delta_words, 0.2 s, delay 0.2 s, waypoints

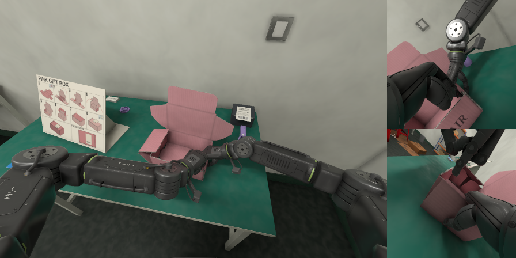R 54 574 355, -19 98 6, -94 -20 27, 6, tips 13 30 105, 17 47 105, 3 50 104, -10 48 102, -24 49 92. L 33 490 297, 21 93 31, -54 37 -75, 0, tips 18 -37 68, 14 -41 105, 5 -37 62, -8 -34 56, -19 -33 50. Base. Camera 603, 0 71 70, 100 0 0

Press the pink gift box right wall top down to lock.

R down 15 near 1 tipnear 1 close 6t502520492i500491497m500500500r500498499l501499500 L right 6 down 18 away 14 cw 1t500500500i500501500m499500501r500500500l500500500 B500499500
